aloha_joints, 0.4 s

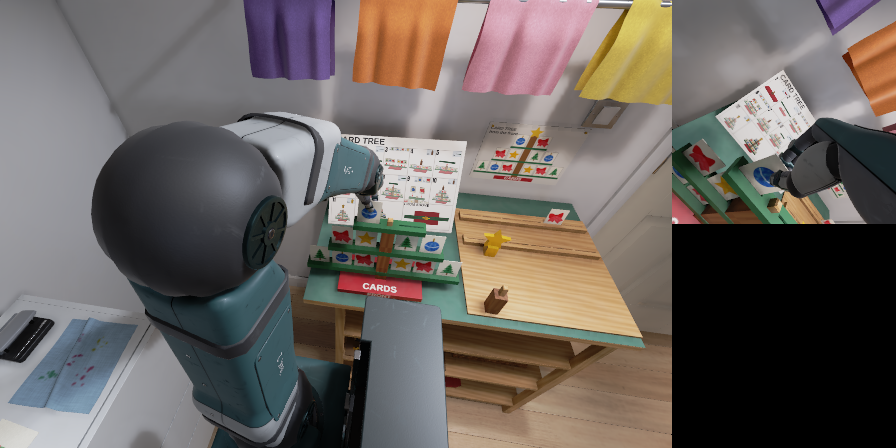R joints 102 -3 130 11 -20, -33 -447 1140, -23 -8 -97, 7 -100 6, 0, tips 15 41 124, 21 52 125, 5 52 125. Torso joints 699. Base. Head -80 47. Camera -46 95 1650, 12 -67 -73, -98 -17 0
[1.781, -0.048, 2.266, 0.183, -0.348, 0.00, 0.015, 0.041, 0.124, 0.021, 0.052, 0.125, 0.005, 0.052, 0.125, 0.699, 0.000, 0.000, 0.000, -1.396, 0.821]

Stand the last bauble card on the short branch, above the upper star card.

[1.782, -0.038, 2.274, 0.166, -0.349, 0.00, 0.015, 0.056, 0.118, 0.020, 0.043, 0.121, 0.004, 0.047, 0.123, 0.699, 0.000, 0.000, 0.000, -1.396, 0.821]
